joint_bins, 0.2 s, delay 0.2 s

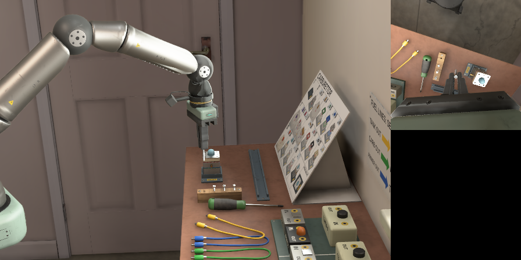R joints 12 45 0 74 0 61 1, 657 -124 150, 0 0 -100, 21 98 0, 7. Torso joints 579. Base. Camera -308 -1557 845, 51 78 -35, 82 -56 -5

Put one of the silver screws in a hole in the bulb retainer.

119 141 128 108 128 135 137 11 128 128 128 128
